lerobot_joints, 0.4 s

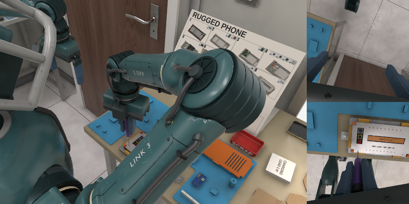R joints 140 16 -120 118 -49 62 59, 323 -37 955, 0 0 -100, 33 -94 0, 14. L joints 133 62 -107 128 118 -97 73, 318 239 1004, 1 2 -100, -15 99 2, 110. Torso joints 291. Base. Camera 15 -400 1495, 55 49 -68, 68 -73 3
{"right_j1.pos": 139.8, "right_j2.pos": 16.4, "right_j3.pos": -119.7, "right_j4.pos": 118.3, "right_j5.pos": -49.1, "right_j6.pos": 62.4, "right_j7.pos": 59.2, "right_grip.pos": 13, "left_j1.pos": 133.3, "left_j2.pos": 62.3, "left_j3.pos": -106.6, "left_j4.pos": 128.0, "left_j5.pos": 118.0, "left_j6.pos": -96.6, "left_j7.pos": 72.9, "left_grip.pos": 100, "t1.pos": 291.5, "forward.pos": 0.0, "left.pos": 0.0, "turn_left.pos": 0.0}

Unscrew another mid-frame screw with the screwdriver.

{"right_j1.pos": 147.8, "right_j2.pos": 11.1, "right_j3.pos": -127.8, "right_j4.pos": 118.2, "right_j5.pos": -39.2, "right_j6.pos": 55.6, "right_j7.pos": 96.6, "right_grip.pos": 0, "left_j1.pos": 133.3, "left_j2.pos": 62.2, "left_j3.pos": -106.6, "left_j4.pos": 127.9, "left_j5.pos": 118.0, "left_j6.pos": -96.7, "left_j7.pos": 72.9, "left_grip.pos": 100, "t1.pos": 290.7, "forward.pos": -0.1, "left.pos": -0.2, "turn_left.pos": 0.0}
